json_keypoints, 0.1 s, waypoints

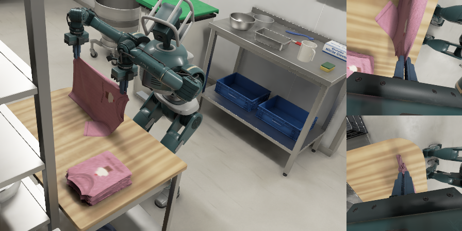R 394 -257 1034, 2 0 -100, -100 -1 -2, 4. L 386 124 1034, 0 -1 -100, -100 -2 0, 4. Base. Camera 1223 1178 1892, -61 -54 -58, -73 67 14
{"right": {"points": [391.7, -258.0, 1154.4, 405.5, -257.3, 1034.6, 382.0, -257.6, 1034.2]}, "left": {"points": [386.0, 124.7, 1154.0, 373.4, 123.8, 1034.0, 397.8, 124.2, 1033.9]}, "base": [0.0, 0.0, 0.000]}

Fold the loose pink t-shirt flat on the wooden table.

{"right": {"points": [347.2, -239.8, 1214.9, 359.8, -239.2, 1095.0, 337.9, -239.3, 1094.7]}, "left": {"points": [342.5, 143.1, 1214.8, 330.5, 142.4, 1094.9, 352.0, 142.8, 1094.7]}, "base": [-0.6, -0.2, 0.000]}
